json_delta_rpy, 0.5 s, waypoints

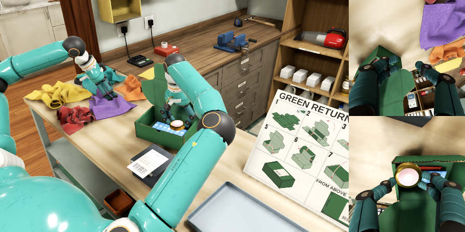R 597 -63 974, 10 1 -100, -9 100 0, 47, tips 0 -30 145, 12 37 146, -12 31 146. L 573 232 1033, 43 -14 -89, 63 75 18, 35, tips 0 27 145, 12 -25 146, -12 -25 146. Base. Camera -128 -489 1555, 71 44 -55, 51 -86 -2

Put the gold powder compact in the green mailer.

{"right": {"position": {"x": 41.8, "y": 71.1, "z": -10.3}, "rotation": {"roll": 0.1, "pitch": -0.5, "yaw": 0.1}, "grip": 0.25, "thumb": {"thumb_x": 0.0, "thumb_y": 28.1, "thumb_z": -10.0}, "index": {"index_x": 0.0, "index_y": -23.2, "index_z": -4.5}, "middle": {"middle_x": 0.0, "middle_y": -25.1, "middle_z": -7.0}}, "left": {"position": {"x": -0.1, "y": 0.2, "z": 0.0}, "rotation": {"roll": -0.1, "pitch": 0.0, "yaw": 0.0}, "thumb": {"thumb_x": 0.0, "thumb_y": 0.1, "thumb_z": 0.1}, "index": {"index_x": 0.0, "index_y": -0.5, "index_z": 0.3}, "middle": {"middle_x": 0.0, "middle_y": -0.4, "middle_z": 0.1}}, "base": {"forward": -0.1, "left": 0.0, "turn_left": 0.0}}
